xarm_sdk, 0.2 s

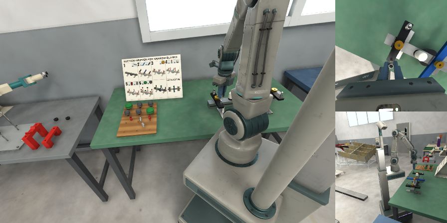R 251 -234 968, 0 0 -100, -22 -98 0, 14. Base. Camera -33 451 1451, 56 -54 -63, -74 -66 -9
arm.set_servo_cartesian([250.5, -234.2, 967.9, -179.9, -0.2, -12.4])
arm.set_gripper_position(107)
base.move(0.0, 0.0, 0.0)

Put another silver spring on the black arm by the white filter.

arm.set_servo_cartesian([245.5, -233.2, 965.8, -179.9, -0.1, -12.5])
arm.set_gripper_position(0)
base.move(0.0, -0.2, 0.0)
